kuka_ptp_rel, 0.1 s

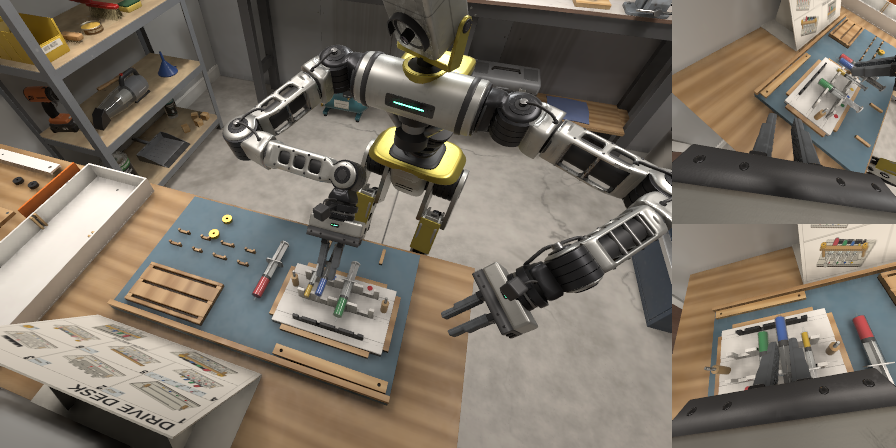R joints 76 23 -84 114 -146 87 78, 488 -4 122, 70 14 -70, 19 -98 0, 15. L joints 73 77 -70 109 -74 49 -26, 489 260 169, 48 -57 -67, -77 -64 0, 22. Torso joints 356. Base. Camera 804 201 771, -53 -31 -79, -49 87 -1

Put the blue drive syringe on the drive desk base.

R: PTP_REL {A1 -0.54, A2 -0.13, A3 -0.49, A4 -0.31, A5 -0.77, A6 -0.39, A7 0.22}
R: GRIP(0.4)
L: PTP_REL {A1 -0.07, A2 0.06, A3 0.00, A4 -0.06, A5 0.15, A6 -0.05, A7 -0.19}
